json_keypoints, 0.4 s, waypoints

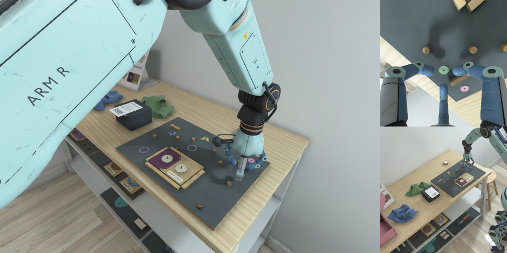R 491 -231 36, 0 1 -100, 100 3 0, 40, tips 0 -28 132, 24 14 132, -24 14 132. Base. Camera 3 -250 483, 78 31 -54, 39 -92 3
{"arm": {"points": [490.7, -231.4, 155.5, 460.8, -231.6, 35.5, 520.4, -229.6, 35.5], "thumb": [0.0, -28.3, 132.3], "index": [24.2, 13.7, 132.4], "middle": [-23.6, 14.0, 132.3]}, "base": [0.0, 0.0, 0.000]}

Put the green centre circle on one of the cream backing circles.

{"arm": {"points": [491.0, -234.7, 147.4, 461.1, -234.7, 27.5, 520.6, -233.4, 27.4], "thumb": [0.0, -28.5, 132.3], "index": [24.0, 13.6, 132.3], "middle": [-23.7, 14.1, 132.3]}, "base": [-0.2, 0.0, 0.000]}
